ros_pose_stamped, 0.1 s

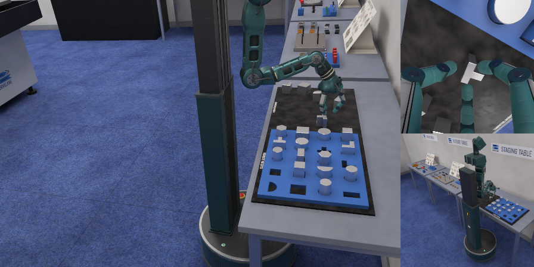R 362 78 921, 1 -1 -100, -100 -1 -1, 37, tips 0 -27 153, 23 13 153, -24 14 152. Base. Camera 363 -1426 1708, -32 79 -51, 94 32 -10
pose: {position: {x: 0.3623, y: 0.0778, z: 0.9210}, orientation: {x: 0.709, y: -0.705, z: 0.007, w: 0.002}}
gripper: {position: 0.0371}
thumb: {thumb_x: 0.0000, thumb_y: -0.0265, thumb_z: 0.1526}
index: {index_x: 0.0233, index_y: 0.0134, index_z: 0.1526}
middle: {middle_x: -0.0235, middle_y: 0.0136, middle_z: 0.1524}
base: {forward: 0.0000, left: 0.0000, turn_left: 0.000}

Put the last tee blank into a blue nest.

pose: {position: {x: 0.3451, y: 0.0920, z: 0.9159}, orientation: {x: 0.760, y: -0.650, z: 0.002, w: -0.002}}
gripper: {position: 0.0373}
thumb: {thumb_x: 0.0000, thumb_y: -0.0267, thumb_z: 0.1527}
index: {index_x: 0.0237, index_y: 0.0130, index_z: 0.1525}
middle: {middle_x: -0.0230, middle_y: 0.0130, middle_z: 0.1524}
